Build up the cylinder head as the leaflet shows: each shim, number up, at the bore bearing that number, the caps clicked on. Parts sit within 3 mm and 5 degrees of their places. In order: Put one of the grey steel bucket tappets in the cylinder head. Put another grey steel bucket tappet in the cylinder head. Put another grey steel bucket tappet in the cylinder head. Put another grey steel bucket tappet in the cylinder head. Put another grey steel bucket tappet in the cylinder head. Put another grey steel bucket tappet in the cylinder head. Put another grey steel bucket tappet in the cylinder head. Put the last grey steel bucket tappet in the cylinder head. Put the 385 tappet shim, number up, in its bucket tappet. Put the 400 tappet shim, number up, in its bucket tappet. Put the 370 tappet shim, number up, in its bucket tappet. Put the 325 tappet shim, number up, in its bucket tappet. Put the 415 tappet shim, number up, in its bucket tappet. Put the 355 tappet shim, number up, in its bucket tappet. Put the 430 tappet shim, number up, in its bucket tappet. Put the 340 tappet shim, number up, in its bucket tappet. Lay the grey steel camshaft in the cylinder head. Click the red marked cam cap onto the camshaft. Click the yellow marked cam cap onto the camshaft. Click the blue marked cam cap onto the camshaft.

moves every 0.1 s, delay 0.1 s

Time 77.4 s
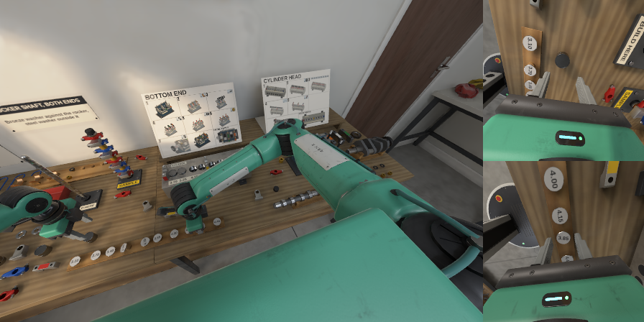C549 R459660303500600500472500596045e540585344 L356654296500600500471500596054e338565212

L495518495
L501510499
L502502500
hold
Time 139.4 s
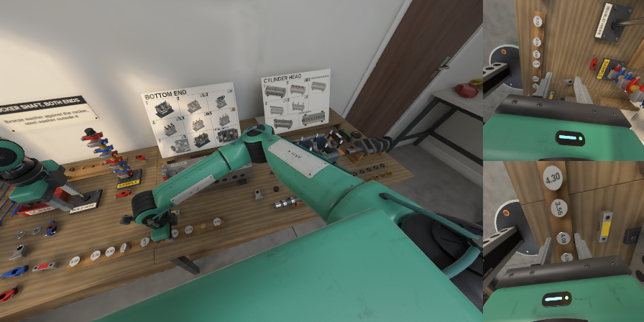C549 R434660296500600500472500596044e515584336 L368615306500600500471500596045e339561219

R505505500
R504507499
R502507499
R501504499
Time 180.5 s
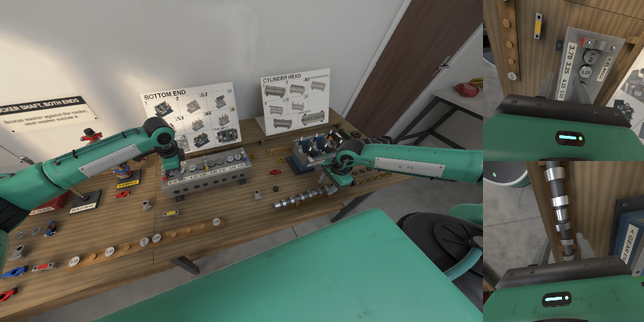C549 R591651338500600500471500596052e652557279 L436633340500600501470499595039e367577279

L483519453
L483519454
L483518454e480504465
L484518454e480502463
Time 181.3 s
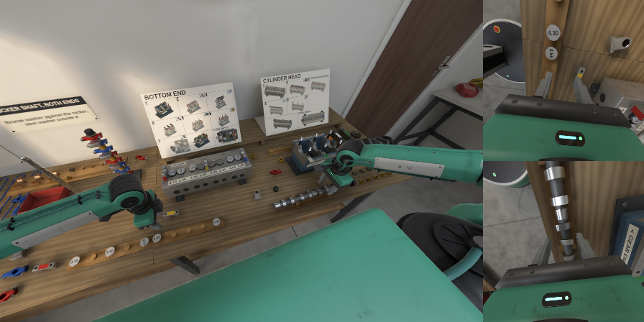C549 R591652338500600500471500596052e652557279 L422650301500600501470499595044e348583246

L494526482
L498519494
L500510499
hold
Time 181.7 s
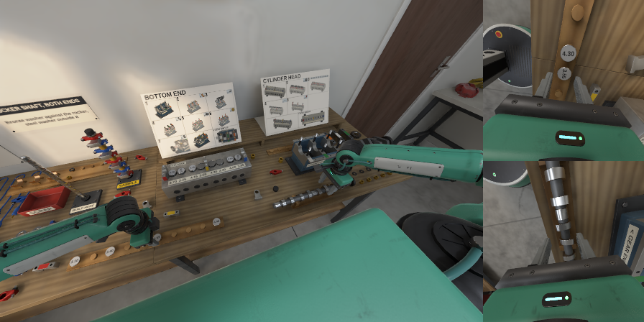C549 R591652338500600500471500596052e652557280 L418661292500600501470499596044e346587238

hold
L499499499
hold
L498502499
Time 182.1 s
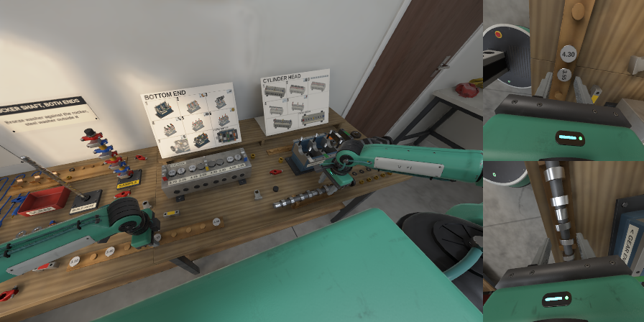C549 R591652338500600500471500596052e652557280 L418662292500600501470499596044e346587238

L496504499
L497505499
L499505499
L500504499
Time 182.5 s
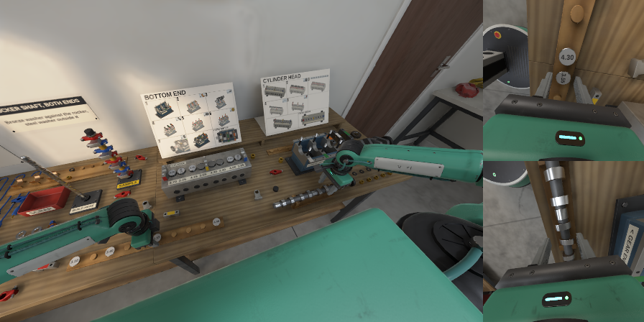C549 R591652338500600500471500596052e652557280 L417664292500600501470499596044e346587238

L500501499
hold
L500499499500500500497
hold
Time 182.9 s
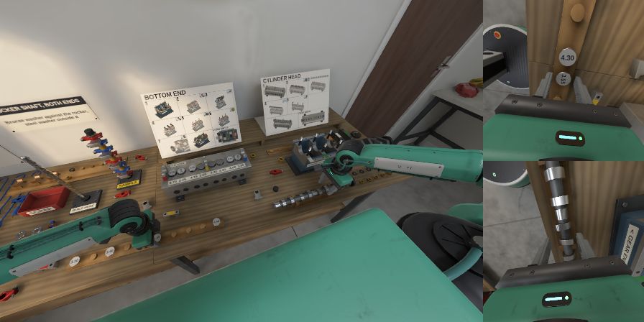C549 R591652338500600500471500596052e652557279 L417665292500600500470499596044e346588238

hold
L500499499500500500482
hold
hold
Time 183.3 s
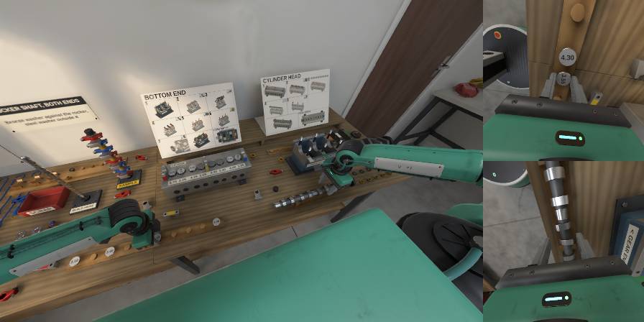C549 R591652338500600500471500596052e652557279 L418665292500600500470500596029e346588238

L499500499
L499500499500500500492
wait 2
L500492499
L500483499
L501471501
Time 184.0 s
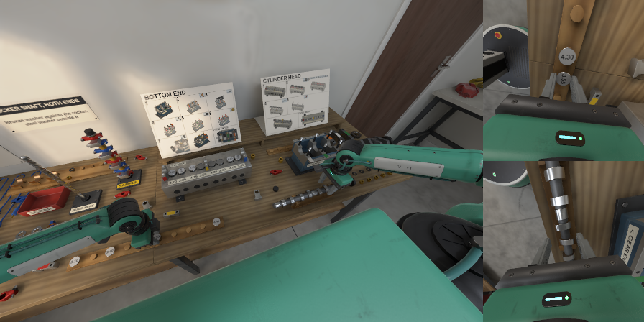C549 R591652338500600500471500596052e652557279 L418662292500600500470500596029e346587238

L503462506e496483508
L509466519
L516476533
L520484541
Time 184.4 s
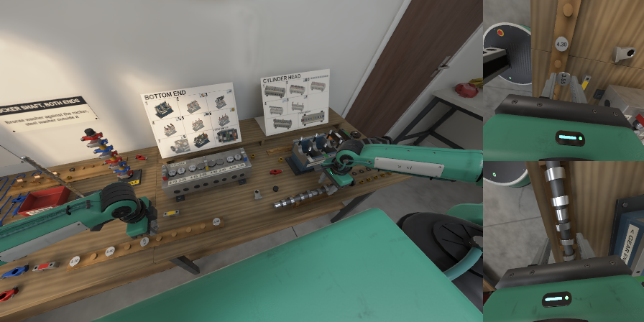C549 R591651338500600500471500596052e652557280 L421648299500600500470500595029e346582243

L521486543
L521487542
L521488541
L521487542
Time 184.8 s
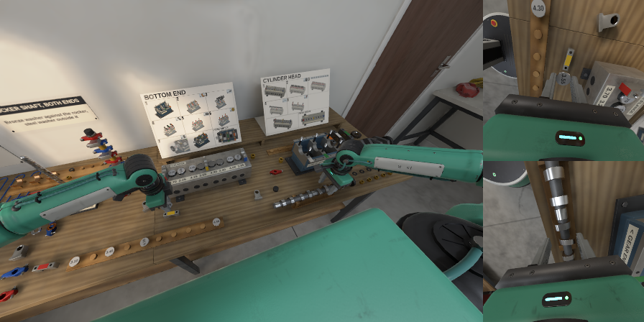C549 R591652338500600500471500596052e652557279 L430643318500600500470500595029e355583261

L521488542
L520488543e527494535
L520487542e529490535
L520487542e531492533
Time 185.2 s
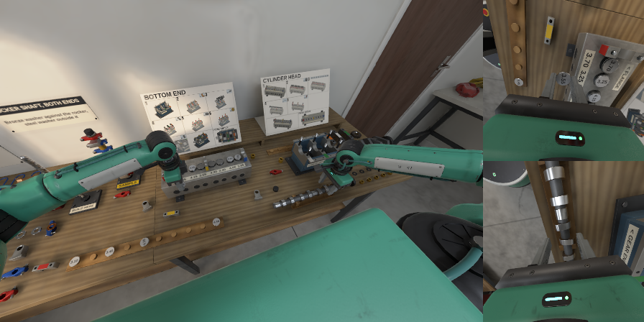C549 R591652338500600500471500596052e651557279 L440638337500600499470500596029e367581277

L521487542
L520488540
L518489537
L513491528
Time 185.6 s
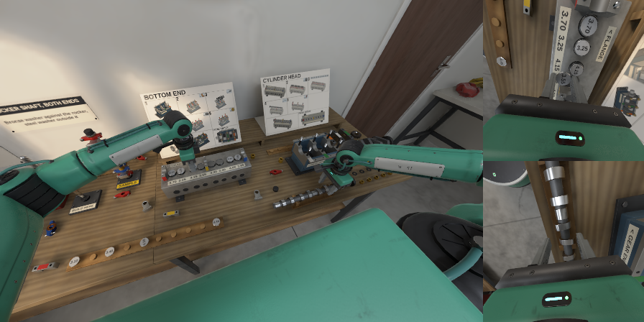C549 R591652337500600500471500596052e651557279 L449633355500600499470501595029e380578290

L508493517
L503497506
L500499500
hold
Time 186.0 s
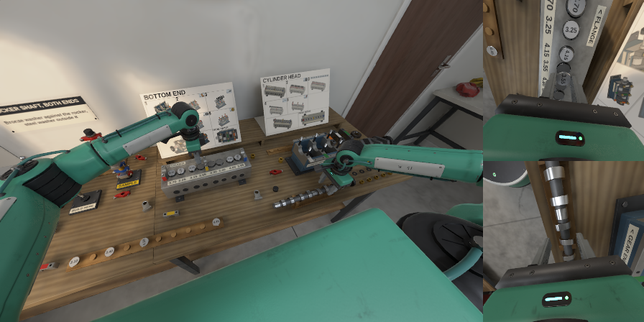C549 R591652337500600500471500596052e651557279 L452631362500600500470500595029e388576295

hold
L499505499
L499512499
L500518499
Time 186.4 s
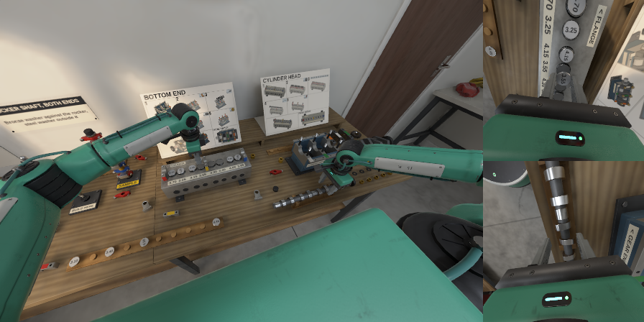C549 R591652337500600500471500596052e651557279 L452632362500600500470500595029e388577295

L500520499
L500516499
L500510498
L499504499
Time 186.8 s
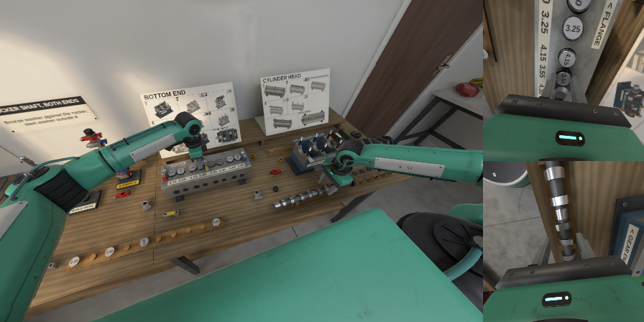C549 R591652337500600500471500596052e651557279 L453640362500600500470500595029e389581295

hold
hold
L500499498
hold
L500500499
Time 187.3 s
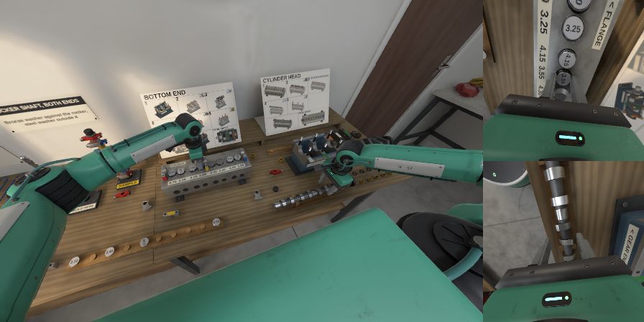C549 R591652337500600500471500596052e651557279 L453641362500600500470500595029e389582295

L500501499
hold
L499500499500500500510
L499499499500500500509
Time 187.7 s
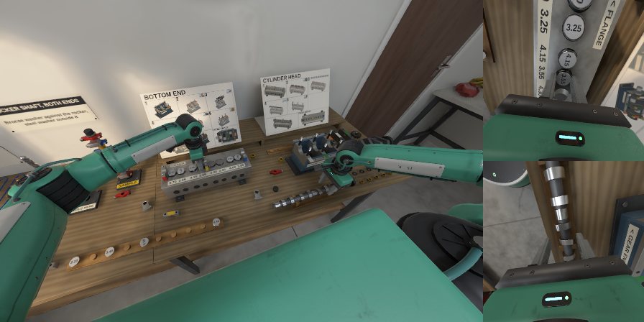C549 R591652337500600500471500596052e651557279 L453642362500600500470500595029e390582295

L500499498
hold
hold
hold
